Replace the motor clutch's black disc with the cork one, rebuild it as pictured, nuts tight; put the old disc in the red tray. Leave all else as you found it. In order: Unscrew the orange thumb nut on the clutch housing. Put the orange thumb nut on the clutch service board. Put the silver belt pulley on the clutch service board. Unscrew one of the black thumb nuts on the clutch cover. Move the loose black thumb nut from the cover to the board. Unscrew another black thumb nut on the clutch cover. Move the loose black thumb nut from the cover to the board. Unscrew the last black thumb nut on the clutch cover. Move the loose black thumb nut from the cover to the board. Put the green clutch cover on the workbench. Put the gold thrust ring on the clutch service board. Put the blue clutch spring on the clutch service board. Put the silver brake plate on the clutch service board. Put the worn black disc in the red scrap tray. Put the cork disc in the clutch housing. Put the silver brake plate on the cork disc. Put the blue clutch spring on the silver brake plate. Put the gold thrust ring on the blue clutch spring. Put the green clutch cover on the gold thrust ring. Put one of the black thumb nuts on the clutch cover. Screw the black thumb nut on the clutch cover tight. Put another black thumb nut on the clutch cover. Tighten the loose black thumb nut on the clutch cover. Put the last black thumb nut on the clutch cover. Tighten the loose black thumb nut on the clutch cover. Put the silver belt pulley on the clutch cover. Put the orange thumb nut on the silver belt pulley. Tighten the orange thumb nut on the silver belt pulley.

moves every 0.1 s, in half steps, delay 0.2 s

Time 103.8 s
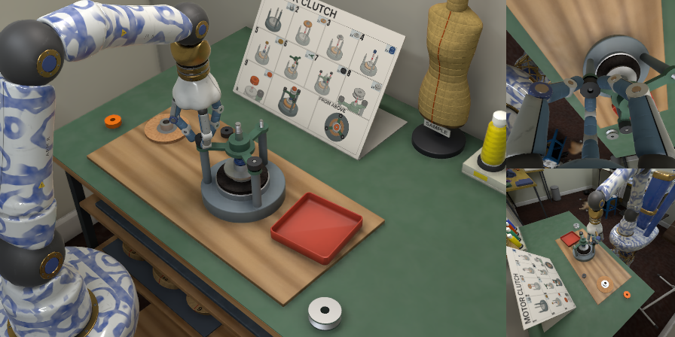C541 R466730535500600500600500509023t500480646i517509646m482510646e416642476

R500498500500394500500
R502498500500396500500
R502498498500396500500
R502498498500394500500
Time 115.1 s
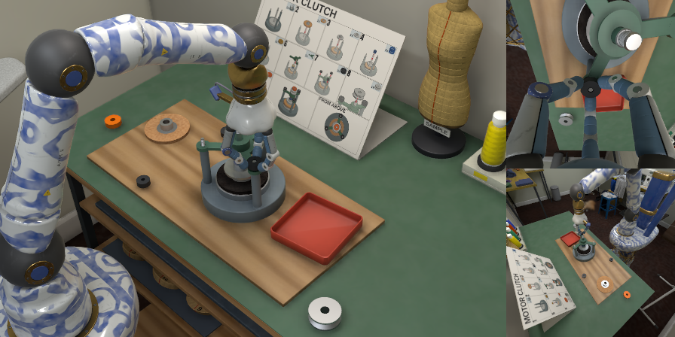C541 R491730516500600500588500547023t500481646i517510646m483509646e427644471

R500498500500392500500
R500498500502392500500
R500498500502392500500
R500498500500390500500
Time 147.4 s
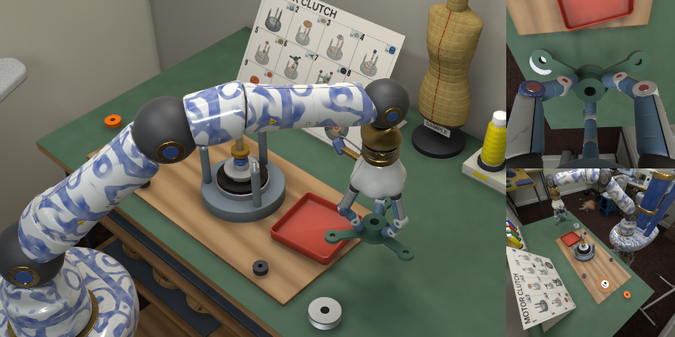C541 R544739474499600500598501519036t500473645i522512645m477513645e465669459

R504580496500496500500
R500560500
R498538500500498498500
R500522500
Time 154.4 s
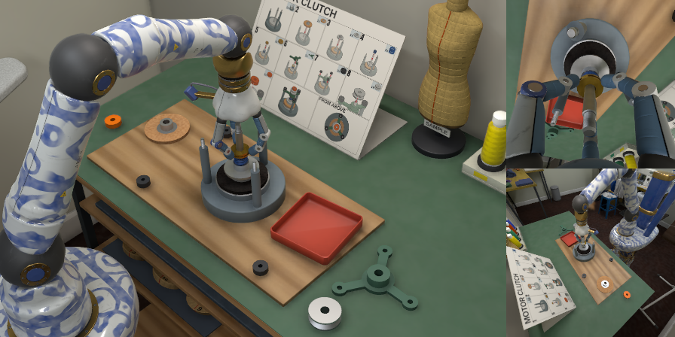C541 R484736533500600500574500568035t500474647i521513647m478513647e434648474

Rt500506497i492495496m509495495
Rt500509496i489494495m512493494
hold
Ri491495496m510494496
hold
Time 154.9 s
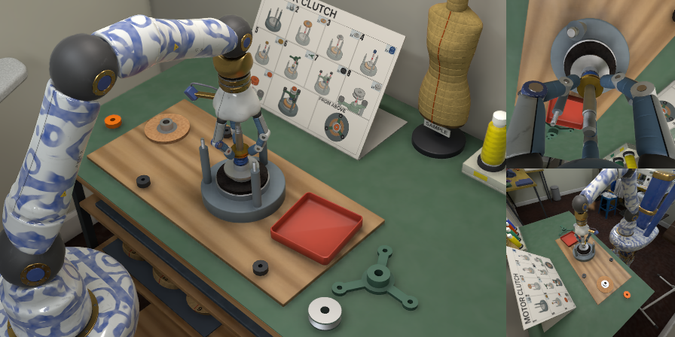C541 R484736533500600500574500568032t500475646i520512646m480512646e434648474

hold
R500484500
R500466500
R498454500
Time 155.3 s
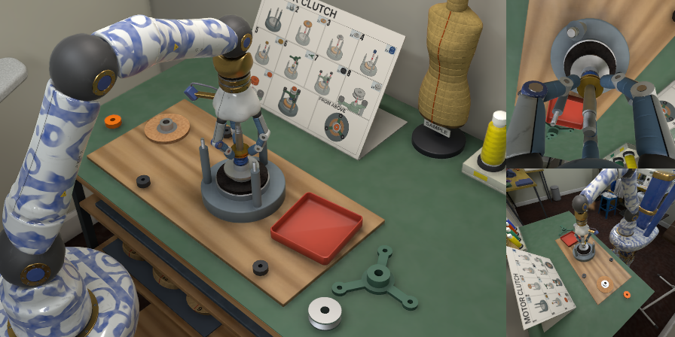C541 R484735533500600500574500568032t500475646i520512646m480512646e434648474

R498450500
R500448500
R500448500
R498448502500498500500
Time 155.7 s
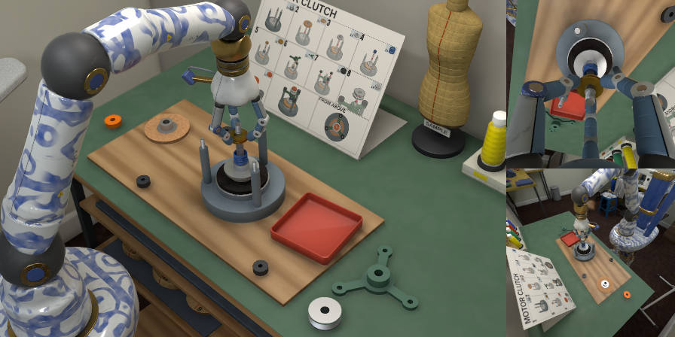C541 R484724533500600500574500567032t500476646i520512646m480512646e431646473

R489450507500496500500
R463462527500492500500
R436476544500490500500
R421488553500488500500
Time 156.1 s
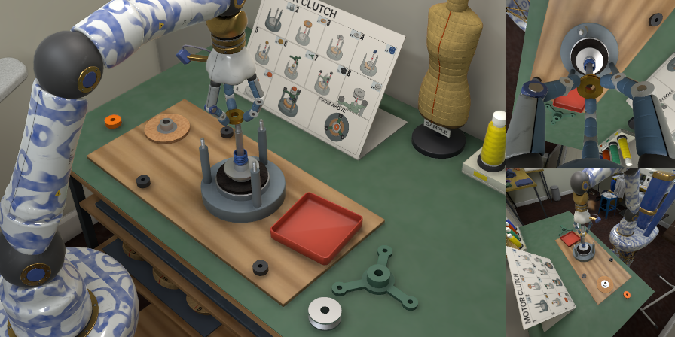C541 R478713537500600500571500571032t500476646i520512646m480512646e428645473

R416498556500486500500
R416508558500484500500
R418520557500482500500
R427542547500482502500
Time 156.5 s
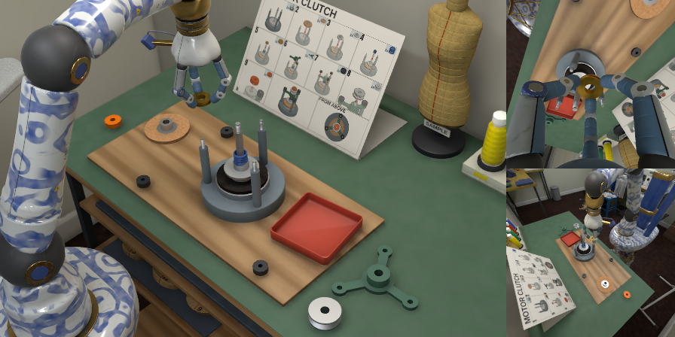C541 R462713548500600500564500577032t500476646i520512646m480512646e424644477

R438564540500484502500
R453580532502484500500
R466590523502484500500
R479596514502484502500e526518525
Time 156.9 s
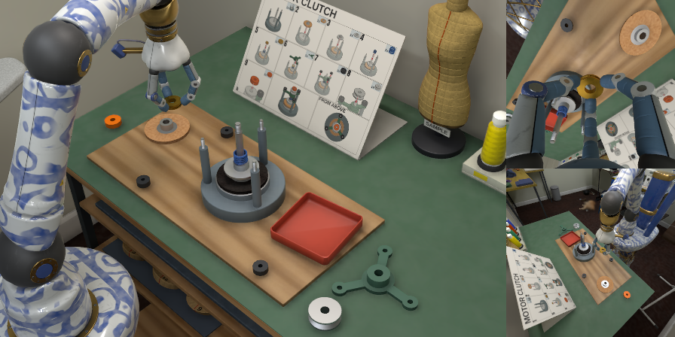C541 R447729558500600500552500586032t500476646i520512646m480512646e424646482

R485600511500484500500e530522527
R489598505500486500500
R494594503502488500500
R498576500502492500500i491496497
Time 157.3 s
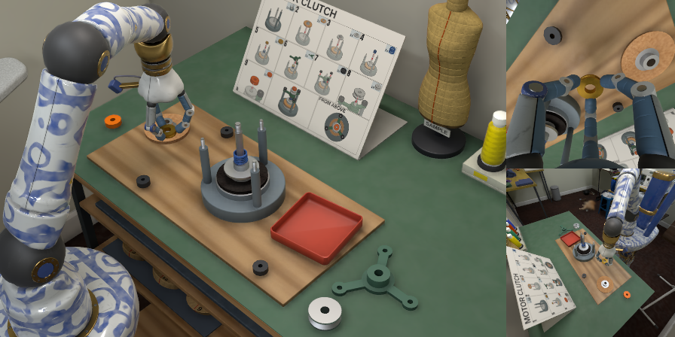C541 R444749560500600499543501591032t500476646i520512646m480512646e430651489

R498556500
R500536500
R500520498
R500508498
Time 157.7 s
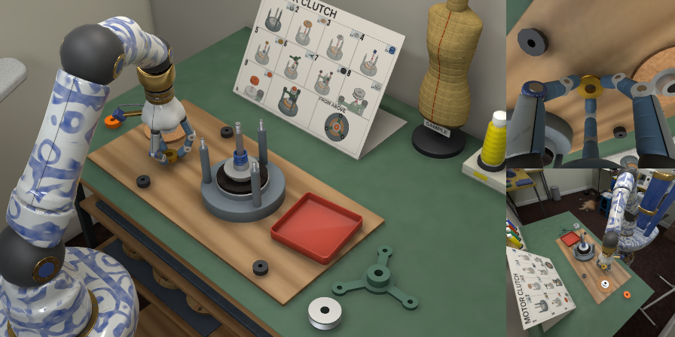C541 R444762561500600500539500592032t500476646i520512646m480512646e433655494

hold
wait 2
R500498500500498500500t500505498i494497498m507496497
Rt500501500i499499500m502499500
R500498500500498500500t500499500i501500500m499500500
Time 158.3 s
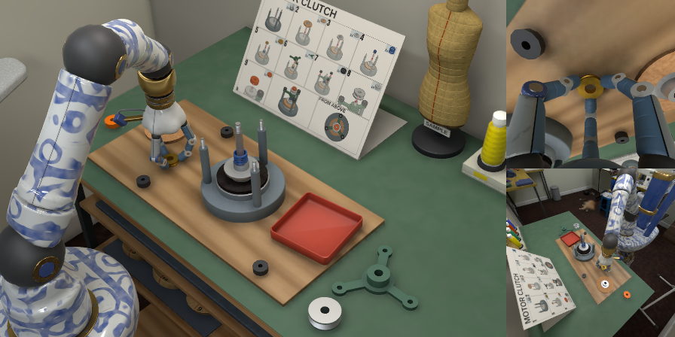C541 R444764561500600500539500592032t500476646i520512646m480512646e434655494

Rt500498500i501501500m499501500
Rt500498500i501501500m498501500
Rt500498500i502501500m498501500
Rt500497500i503502500m497502500
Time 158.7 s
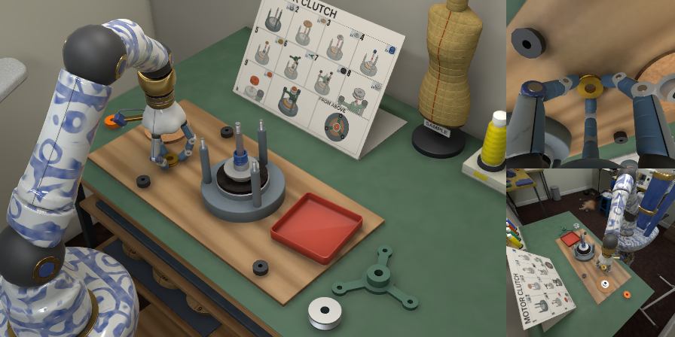C541 R444763561500600500538500593036t500474646i522513646m478513646e434655494

R502498500t500497500i504502500m496502500
R500484500t500497500i504502500m496502500
R500466500
R502440498500504500500
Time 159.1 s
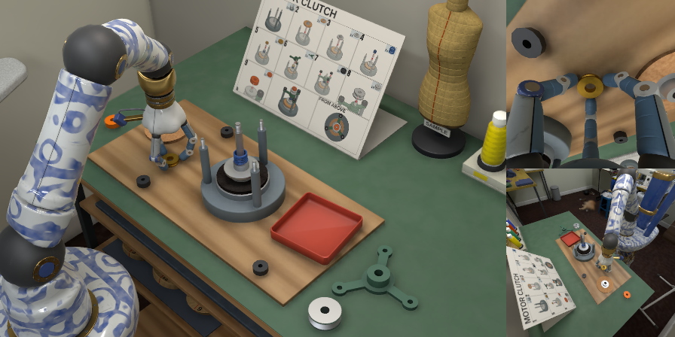C541 R444763561500600500538500593043t500470646i525515646m475515646e433655493

R502418498500508500500t500501500i498499500m501499500
R504406496500510500500i496498499m503498499
R511400493500512500500t500500501i499499500m501499500
R517398488498514500500t500501500i498499500m502499500
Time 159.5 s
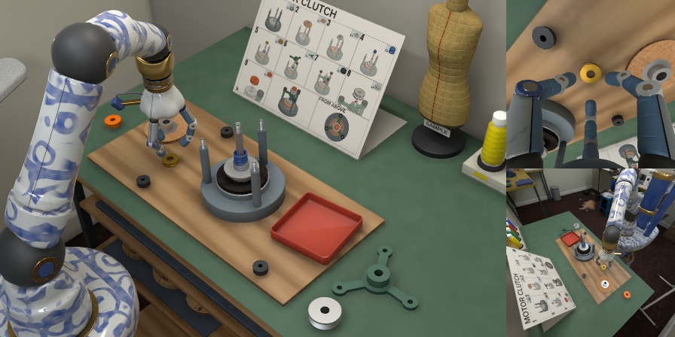C541 R444745560500600501543499591044t500470646i526515646m474515646e428650487

R524400484498516502500t500505499i494497498m506497498
R536408477500516502500t500501500i499499500m501500500
R549416466500516500500i502501501m499501501
R564436458498518500500
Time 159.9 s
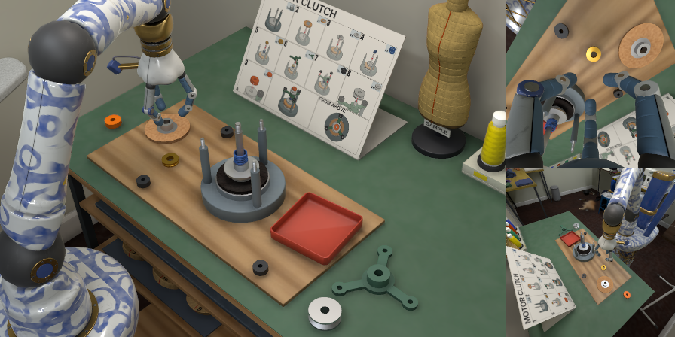C541 R449726557500600500551500586037t500472646i522513645m477513645e424646481

R577460449498518500500
R584480444498516500500m499500500
R586494442500516500500
R583502446500516500500
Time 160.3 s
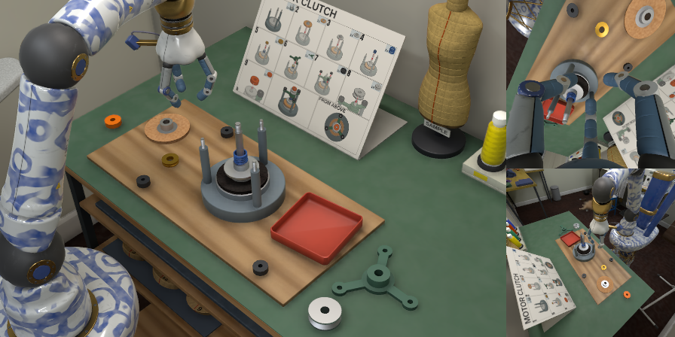C541 R464713547500600500562500578042t500471646i525514647m475515647e425644476

R577504449498514498500e526506484
R556508461498512498500
R534512475500512500500
R515510489
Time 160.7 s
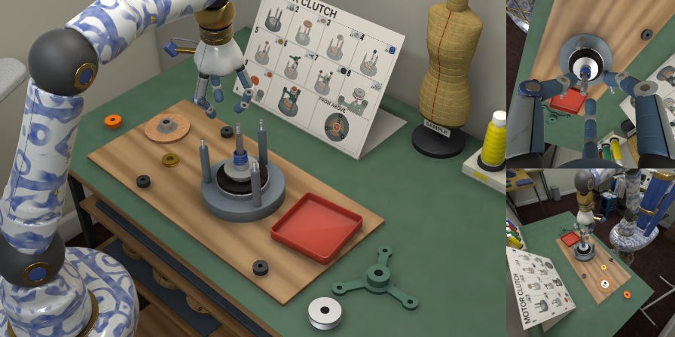C541 R481714535500600500571500571042t500471646i525514647m475514647e429646473

hold
hold
hold
R500512500
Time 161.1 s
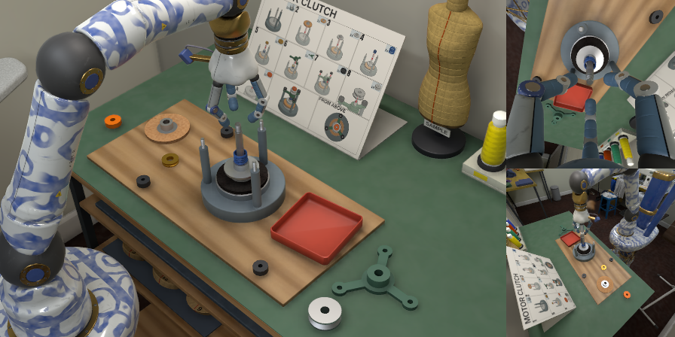C541 R484715533500600500573500568042t500471646i525514647m475514647e430646472

R498526500
R498540500
R500552500
R500560500
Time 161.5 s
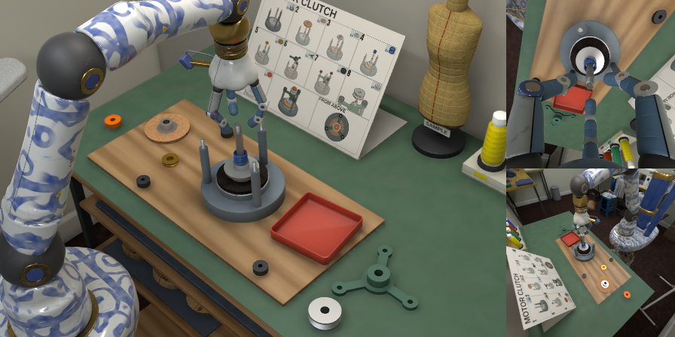C541 R483721533500600500573500568042t500471646i525514647m475514647e431646473

R500562500
R500556500
R500548500
R500534500
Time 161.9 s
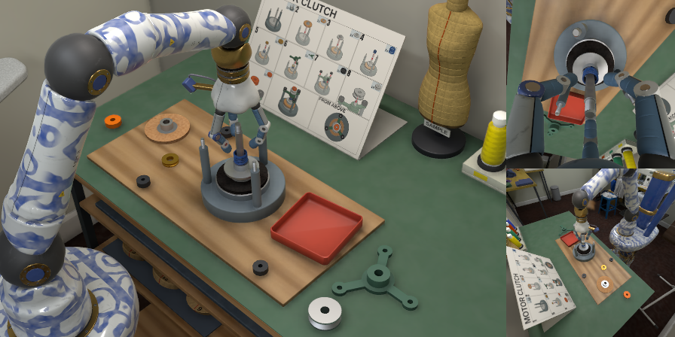C541 R484734533499600500573500568042t500471646i525514647m475514647e434648474

R500522500
R500512500
hold
hold
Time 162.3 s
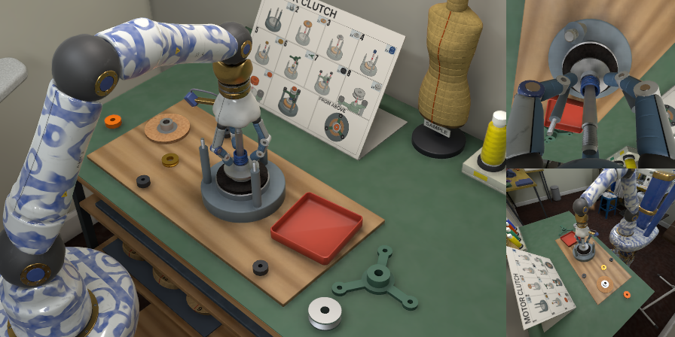C541 R484740533500600500573500568042t500471646i525514647m475514647e435648475

Rt500502500i497498500m502499500
Rt500508500i492496500m507496500
Rt500512500i490494500m510494500
Rt500503499i495497498m504498499
Rt500501500i498499499m501499500
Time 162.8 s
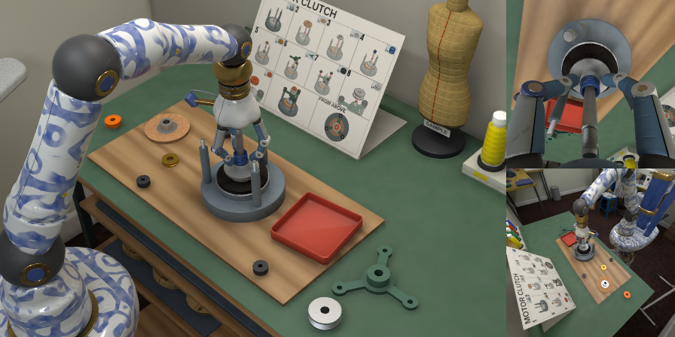C541 R484740533500600500573500568029t500478647i519511647m480511647e435648475

Rt500502499i497498499m503499499
Rt500507499i493496498m507496498
Rt500508497i490495496m509495496
Ri491495496
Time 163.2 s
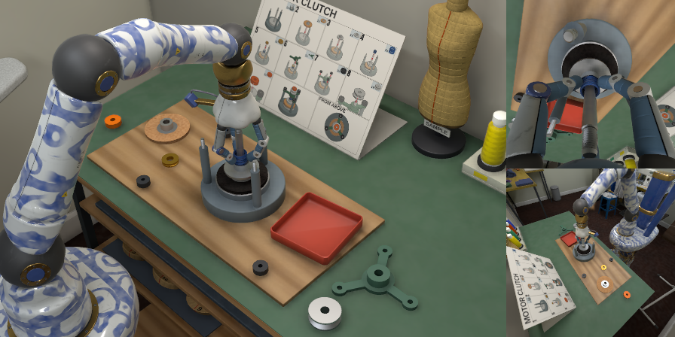C541 R484740533500600500573500568024t500480646i517509646m482510646e435648475

Rm508495496
Rt500506498
hold
hold
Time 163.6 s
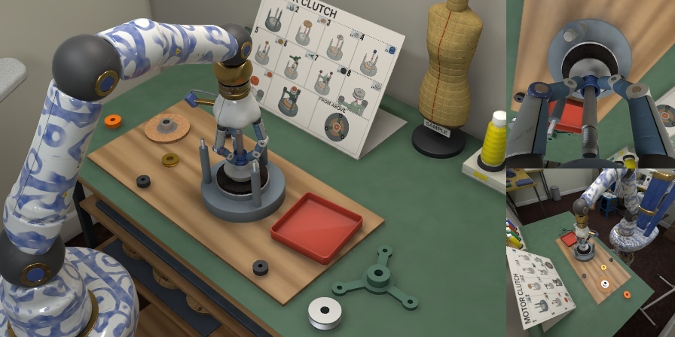C541 R484740533500600500573500568023t500481646i516509646m483510646e435648475

R500484500
R500466500
R500456500
R500452500
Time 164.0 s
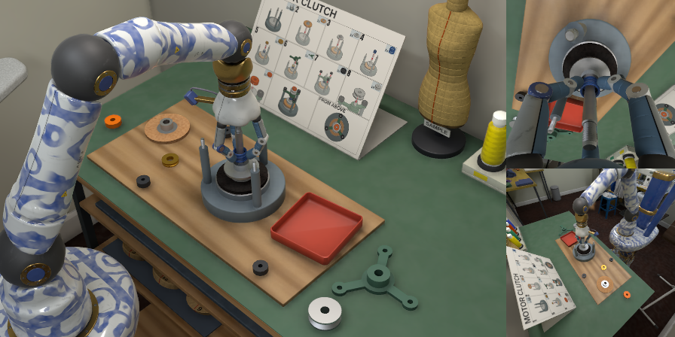C541 R484735533500600500573500568023t500480646i516509646m483510646e434648474

R500448500
R498448500
R500450500
R500450500
